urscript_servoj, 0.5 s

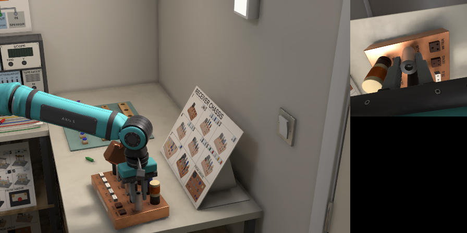R joints 95 5 97 0 78 -124, 4 -640 87, 0 0 -100, -49 87 0, 25. Base. Camera -1236 -869 948, 90 8 -42, 9 -100 0
servoj([1.6594, 0.0814, 1.6916, 0.0006, 1.3669, -2.1704])
rq_move(197)
set_base([0.000, 0.000, 0.0000])

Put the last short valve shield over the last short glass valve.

servoj([1.6608, 0.0871, 1.7177, 0.0030, 1.3360, -2.1724])
rq_move(252)
set_base([0.000, 0.000, 0.0001])
